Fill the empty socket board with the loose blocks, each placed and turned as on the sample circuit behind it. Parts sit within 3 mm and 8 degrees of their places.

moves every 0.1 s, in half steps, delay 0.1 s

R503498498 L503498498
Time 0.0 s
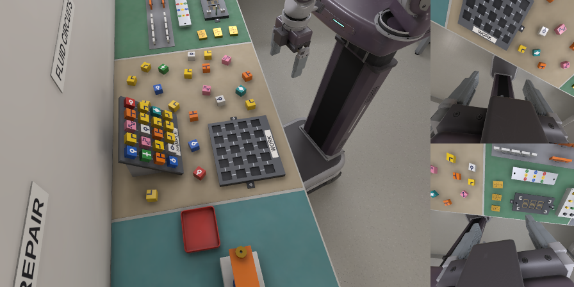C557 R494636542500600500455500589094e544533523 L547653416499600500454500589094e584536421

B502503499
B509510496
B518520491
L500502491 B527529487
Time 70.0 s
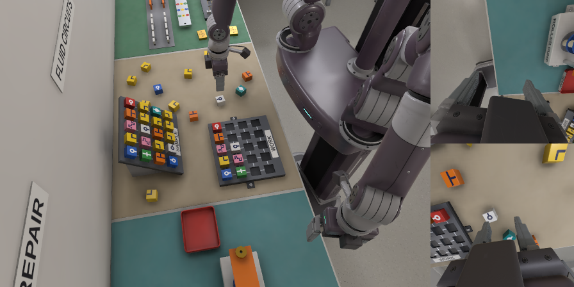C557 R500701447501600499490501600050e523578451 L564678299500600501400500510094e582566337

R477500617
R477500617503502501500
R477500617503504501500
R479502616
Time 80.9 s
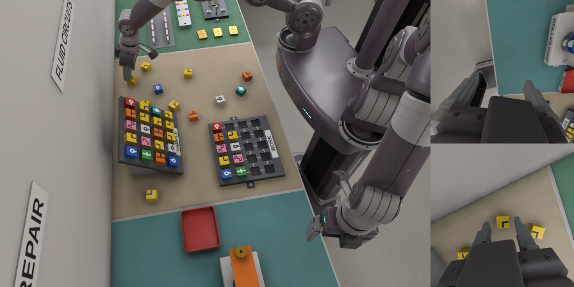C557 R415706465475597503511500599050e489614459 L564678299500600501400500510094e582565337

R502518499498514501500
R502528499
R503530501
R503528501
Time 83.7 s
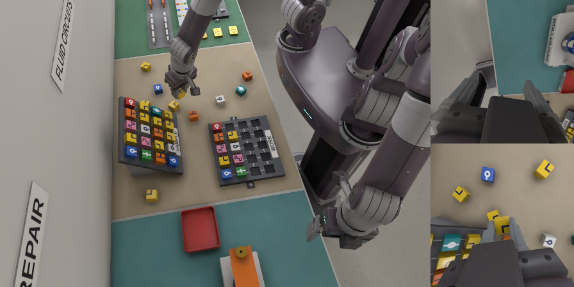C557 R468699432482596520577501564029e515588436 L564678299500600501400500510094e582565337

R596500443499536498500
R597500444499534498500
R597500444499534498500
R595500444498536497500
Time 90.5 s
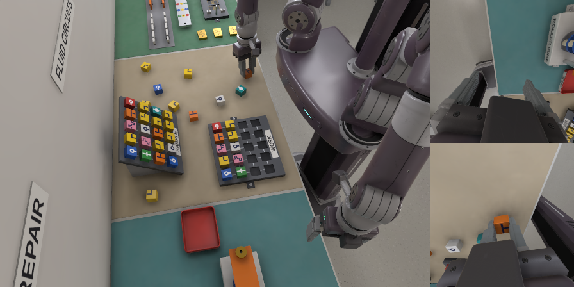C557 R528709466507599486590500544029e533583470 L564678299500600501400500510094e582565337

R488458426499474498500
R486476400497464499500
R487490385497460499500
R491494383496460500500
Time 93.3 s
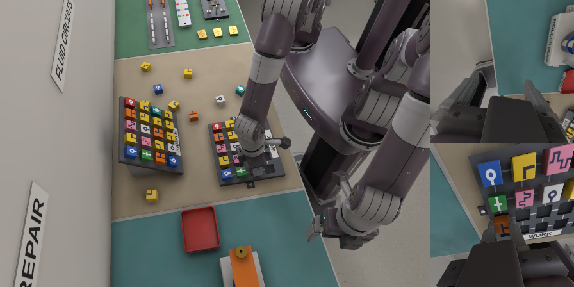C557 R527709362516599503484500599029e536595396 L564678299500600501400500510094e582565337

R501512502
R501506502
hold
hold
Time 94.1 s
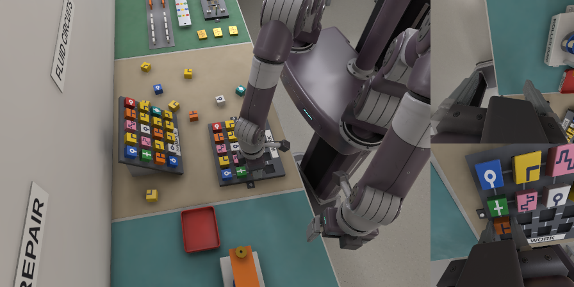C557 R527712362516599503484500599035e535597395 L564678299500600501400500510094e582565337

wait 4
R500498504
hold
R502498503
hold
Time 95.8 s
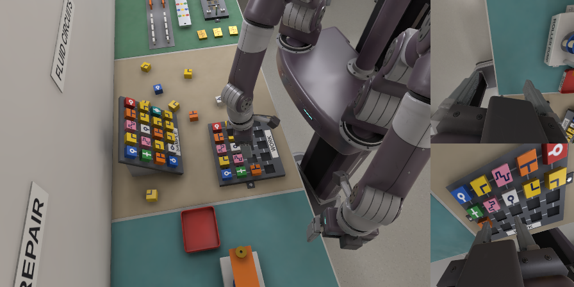C557 R520700379518598497512501599050e532585408 L564678299500600501400500510094e582565337

R431500604499556494500
R427500597500554496500
R420498594500554496500
R413500589500554496500
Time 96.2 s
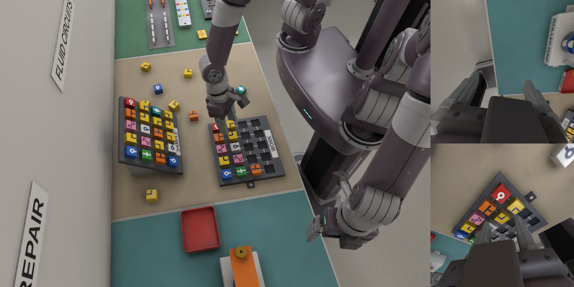C557 R505700400520597488550500587050e521583423 L564678299500600501400500510094e582565337

R406500581498554497500
R399500576498556497500
R393500570496556498500
R390500561497554499500
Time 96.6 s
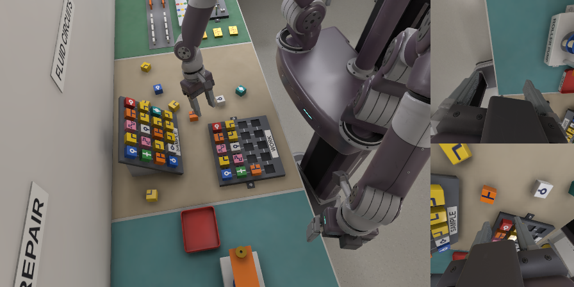C557 R486700416517596478580500561050e511585437 L564678299500600501400500510094e582565337

R386500554497554499500
R382498547496556500500
R377498538494556501500
R375500532494554501500
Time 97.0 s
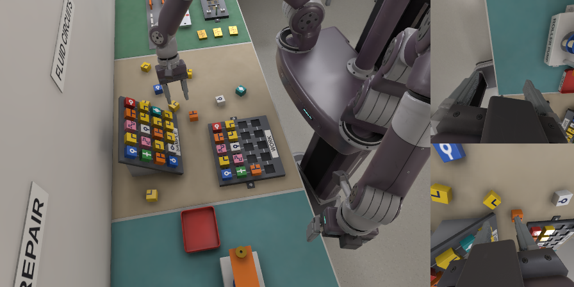C557 R462700427508595470597500525050e502591448 L564678299500600501400500510094e582565337

R377502527496554500500
R383504521496552500500
R410514512497538502500
R444524507498524504500
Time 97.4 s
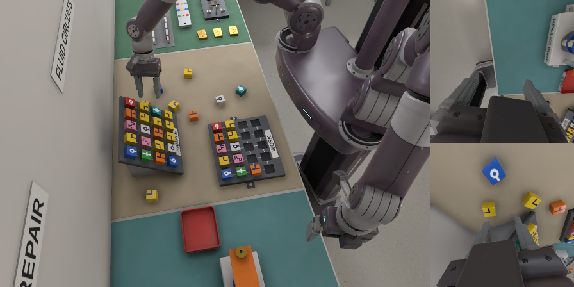C557 R437701432497594465599499489050e493602453 L564678299500600501400500510094e582565337

R473518501498512504500
hold
hold
hold
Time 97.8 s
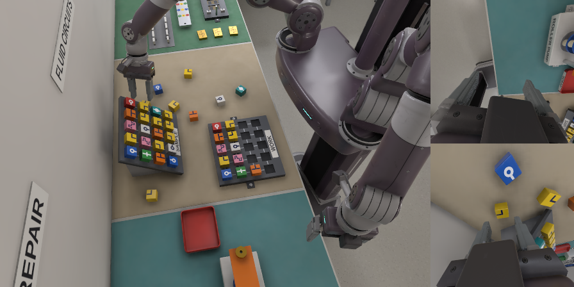C557 R432704432494593465598500481050e490608454 L564678299500600501400500510094e582565337

hold
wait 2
R502498499
hold
hold
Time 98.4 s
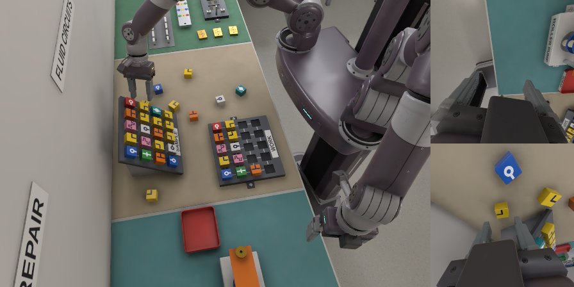C557 R432704432493593465598500481050e490608454 L564678299500600501400500510094e582565337

hold
R504522502500504500492
R505546501500508500500
R505548501
R503534501
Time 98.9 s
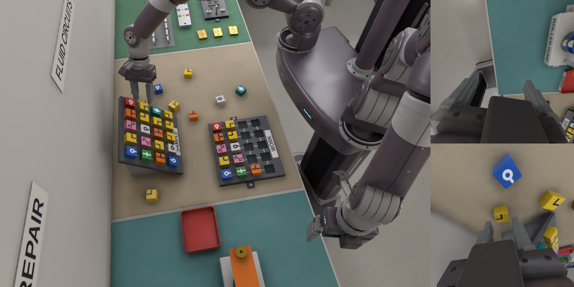C557 R432709432493593465598500479042e489610454 L564678299500600501400500510094e582565337

R501518502
hold
R503498501
R503498501500500500460
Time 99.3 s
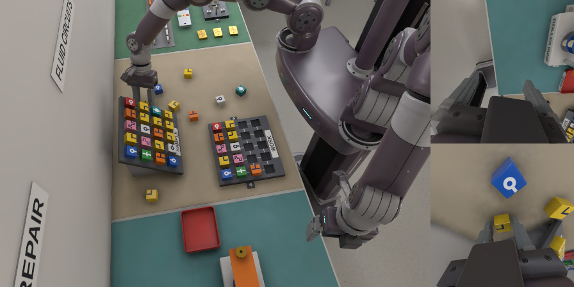C557 R432714432492593465598500478042e488614453 L564678299500600501400500510094e582565337

R503498501500500500460
R501498502500500500460
hold
hold
hold
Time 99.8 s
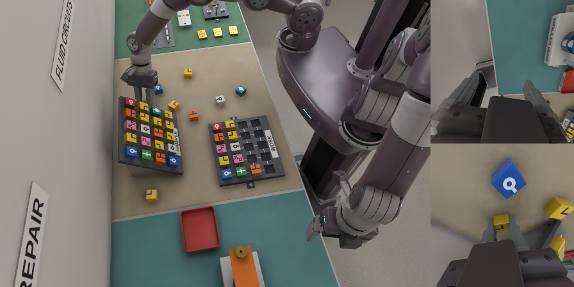C557 R432713432492593465598500478029e488614454 L564678299500600501400500510094e582565337

R503472501
R504444500501498502500
R523432500501490502500
R548440500500478500500
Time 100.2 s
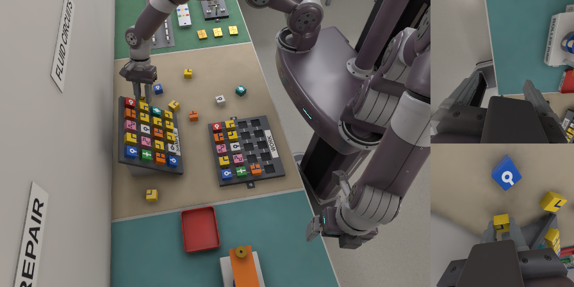C557 R433706432492593465598501479029e490609453 L564678299500600501400500510094e582565337

R584458494499460498500
R613476484501446497500
R627490471501438497500
R628496462501438497500
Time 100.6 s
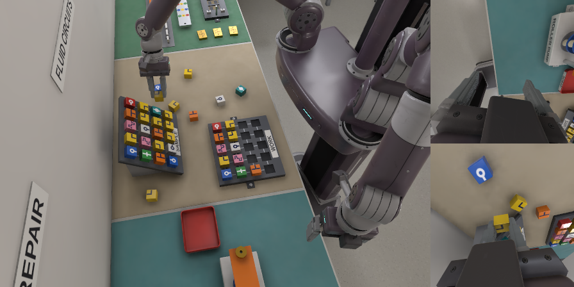C557 R451699430502594465600501509029e497597453 L564678299500600501400500510094e582565337

R625500452499436498500
R620500443499436498500
R616498436499436498500
R611498432501436497500
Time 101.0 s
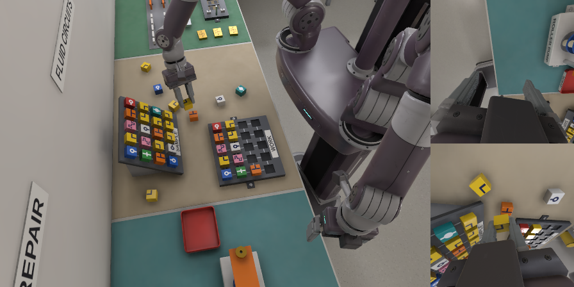C557 R476699419518594469586501552029e504589445 L564678299500600501400500510094e582565337

R606500428499436498500
R602500425499438498500
R600500422499438498500
R596498418499436498500
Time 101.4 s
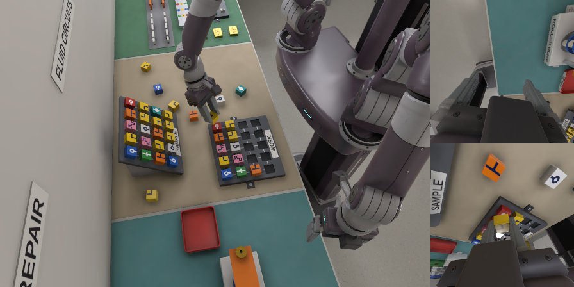C557 R497699403530594481554500584029e511586432 L564678299500600501400500510094e582565337

R593498417499438498500
R589500414499438498500
R585502415497438499500
R578508419497442499500
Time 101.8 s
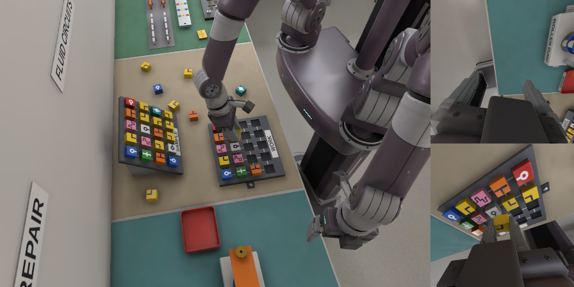C557 R515699386535594497512499599029e521587416 L564678299500600501400500510094e582565337

R558518439499458498500
R538526462499472498500
R518518483
hold
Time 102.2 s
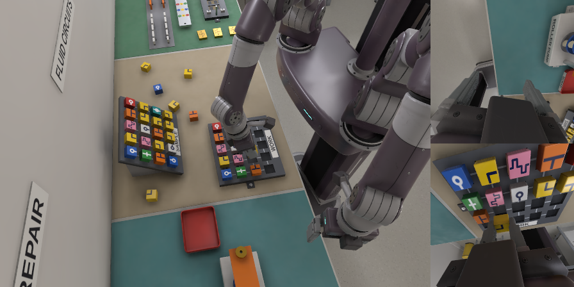C557 R526703374535593506485499599029e528592404 L564678299500600501400500510094e582565337

hold
hold
hold
hold
R499518503
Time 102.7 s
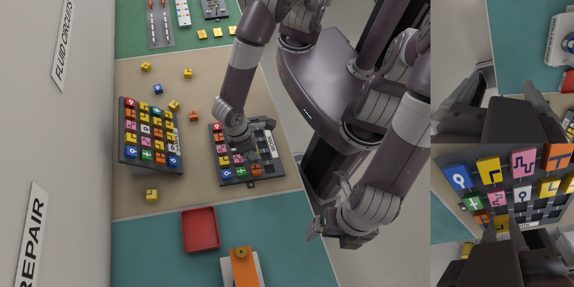C557 R526703374535593506485500599029e528593403 L564678299500600501400500510094e582565337

R500534504
R502534503
R501522502
R501514502
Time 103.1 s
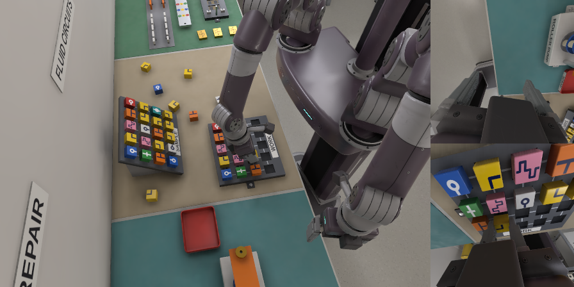C557 R526709374536593506485500599029e527597401 L564678299500600501400500510094e582565337

R501512502
hold
hold
R501500502498500501510
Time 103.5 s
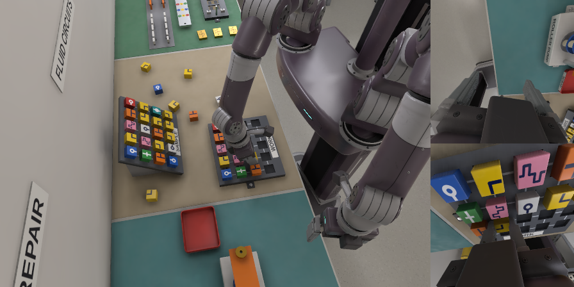C557 R526711374536593506485500599029e526599401 L564678299500600501400500510094e582565337

R501502502498500501506
hold
hold
R502494503
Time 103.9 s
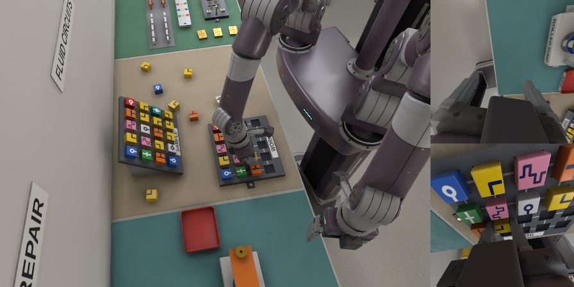C557 R526712374535593505485500599035e526599401 L564678299500600501400500510094e582565337

R502472503
R498450504
R487444514499498503500
R473452529501498506515
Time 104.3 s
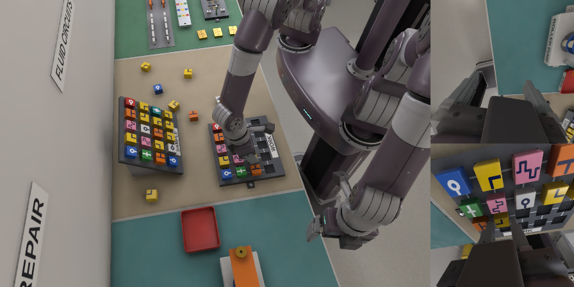C557 R526707374535594505485500599035e527595403 L564678299500600501400500510094e582565337

R448470550500500512500
R429490568497500515500
R420500578498500517500
R417500580498500517500
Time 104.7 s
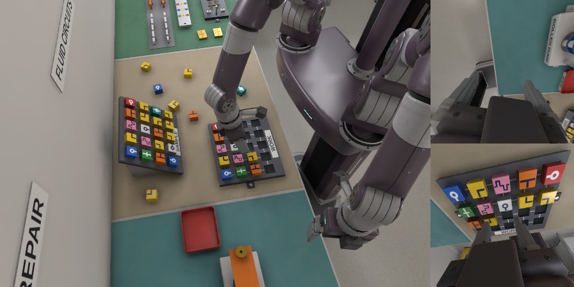C557 R516700383528596504484500599050e525588411 L564678299500600501400500510094e582565337

R418500579498500517500
R418500579498500520500
R417500580499500522500
R417500580499500519500
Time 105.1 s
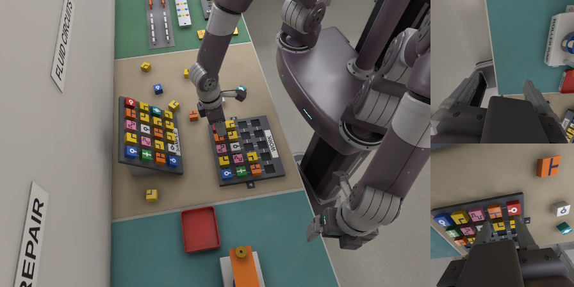C557 R499700399517599502485501599050e519586421 L564678299500600501400500510094e582565337

R419504576499498519500
R423508571498498517500
R442518556499500514500
R465526536500500509500
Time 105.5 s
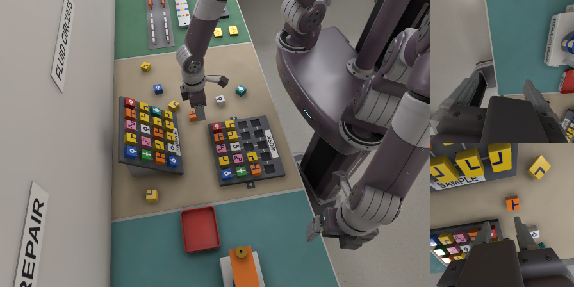C557 R482701414504600500484501599050e514586431 L564678299500600501400500510094e582565337

R485518518501500506500
R495506507
hold
hold
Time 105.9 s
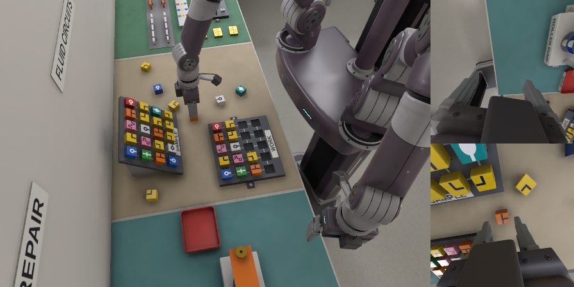C557 R477705419500600500484500599050e511588433 L564678299500600501400500510094e582565337

hold
hold
R501500502
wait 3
R501520502500500500492
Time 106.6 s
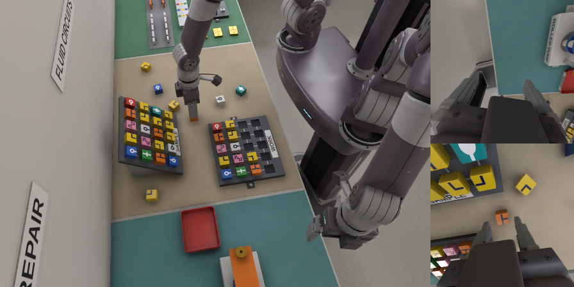C557 R477705419500600500484500599050e510588433 L564678299500600501400500510094e582565337

R499542503
R499544503
R501534502
R503518501
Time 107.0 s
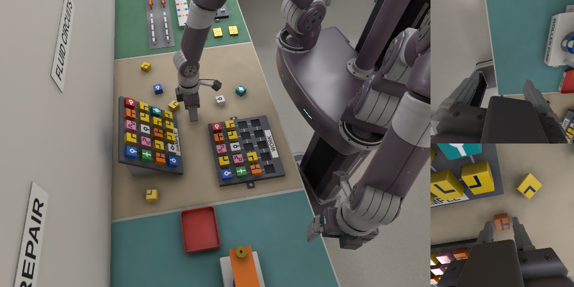C557 R477712419500600500484500599042e507593432 L564678299500600501400500510094e582565337

hold
hold
R502498503500498500460
R501498502500498500460
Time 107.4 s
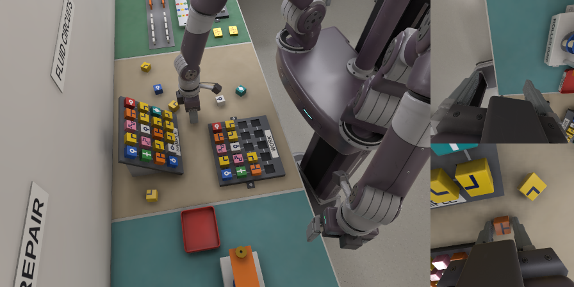C557 R477714419500600500484500599042e506595431 L564678299500600501400500510094e582565337

R501498502500500500469
hold
R501494502
R501472502
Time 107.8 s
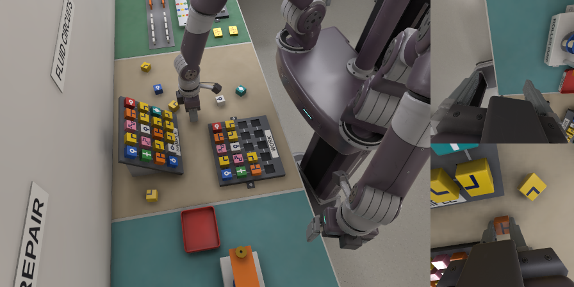C557 R477714419500600500484500599029e506595431 L564678299500600501400500510094e582565337

R503446501
R514436492
R530440480
R552458466
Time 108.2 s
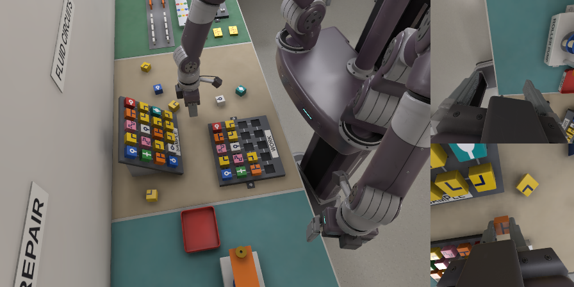C557 R478705419500600500484500599029e511588432 L564678299500600501400500510094e582565337

R572476452
R581492444499500498500
R583498443
R581500444
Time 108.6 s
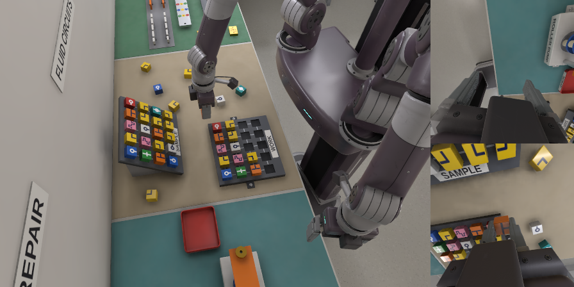C557 R491700409499600501484499599029e521582427 L564678299500600501400500510094e582565337

R582500446
R582500446
R581500444
R579502445
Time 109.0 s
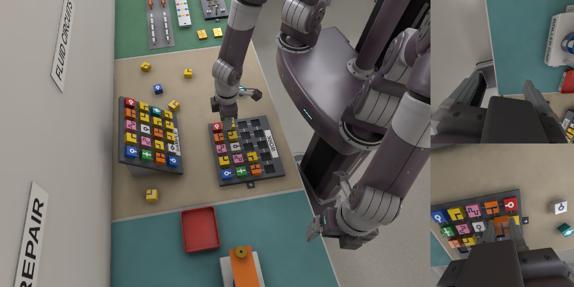C557 R507700397499600501484499599029e530581420 L564678299500600501400500510094e582565337

R575508450
R557518463
R537526476
R517520490
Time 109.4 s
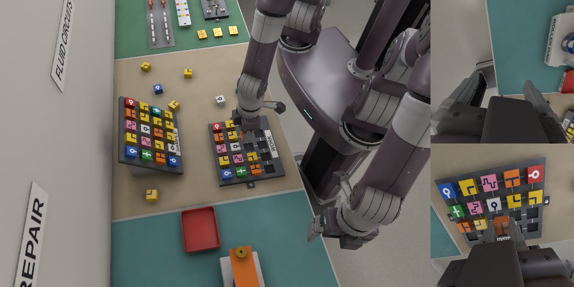C557 R522702387499600501484499599029e538582412 L564678299500600501400500510094e582565337

hold
hold
hold
R501518502
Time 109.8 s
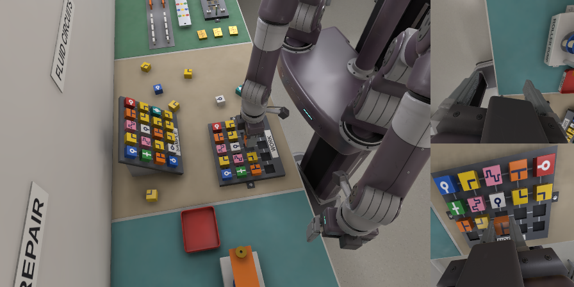C557 R524704385500600500484500599029e538584410 L564678299500600501400500510094e582565337

R500536500
R500536500
R501522502
R502514503498502501500
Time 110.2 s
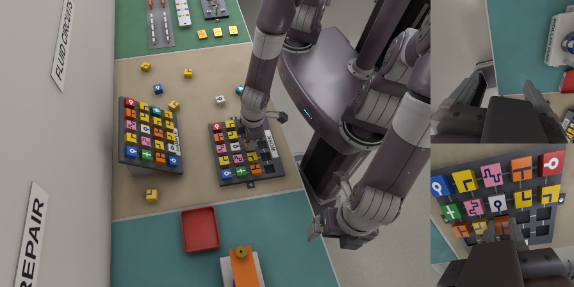C557 R524710385500600501484500599029e537588407 L564678299500600501400500510094e582565337

R502512503
R501508502
hold
hold
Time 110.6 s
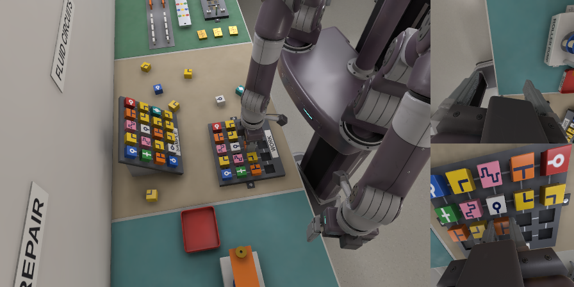C557 R524712385500600500484500599029e536590406 L564678299500600501400500510094e582565337

R501502502500500500510
R501502502500500500506
hold
hold
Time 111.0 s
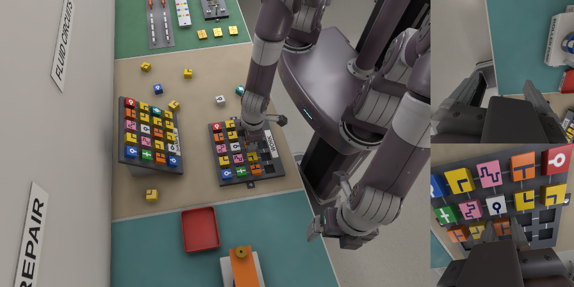C557 R524713385500600500485500599035e536590406 L564678299500600501400500510094e582565337

R501484502
R501460502
R492444507500496500500
R479444519500492500500
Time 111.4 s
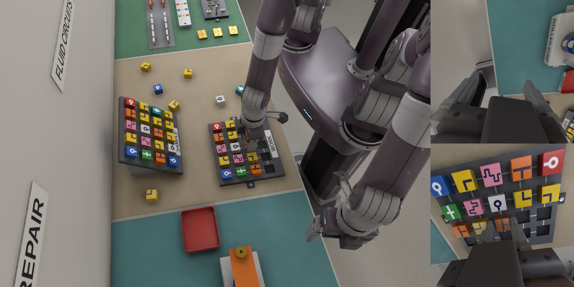C557 R524708385500600500484500599035e537587408 L564678299500600501400500510094e582565337

R454458536500486500515
R429478552500478500500
R412494564500472500500
R405500568500470500500
